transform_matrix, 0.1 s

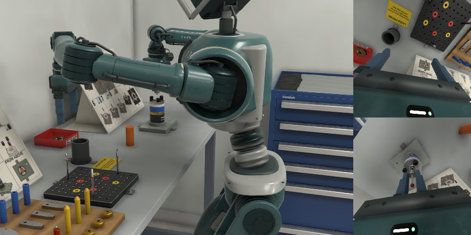R 287 -455 164, 0 -1 -100, 56 83 -1, 18. L 483 21 188, 0 0 -100, 0 100 0, 110. Base. Camera 28 1324 570, 10 -95 -28, -99 -10 1
right matrix: -0.826 0.564 -0.004 0.287 0.564 0.826 -0.006 -0.455 0.000 -0.008 -1.000 0.164; gripper: 0.018
left matrix: -1.000 -0.002 0.000 0.483 -0.002 1.000 0.000 0.021 0.000 0.000 -1.000 0.188; gripper: 0.110
base: 0.000 0.000 0.000

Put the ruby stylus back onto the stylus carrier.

right matrix: -0.836 0.549 -0.004 0.288 0.549 0.836 -0.007 -0.454 0.000 -0.008 -1.000 0.151; gripper: 0.000
